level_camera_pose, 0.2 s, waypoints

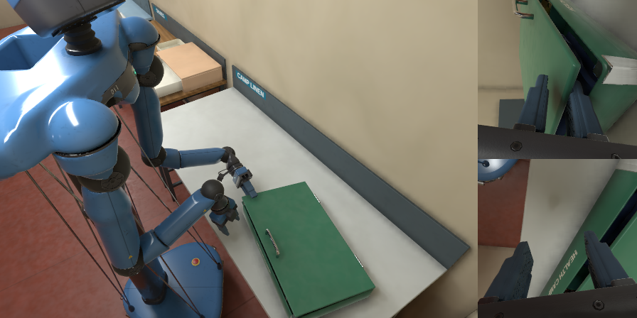R -71 973 636, 20 98 7, 55 -17 82, 60. L 18 1007 794, 49 32 -81, -20 95 26, 24. Base. Camera 1111, -3 70 71, 100 4 0
R482743409520598507555483582060 L504752449549532419480595526024 B500500500

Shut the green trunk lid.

L504752448539543419478590537023
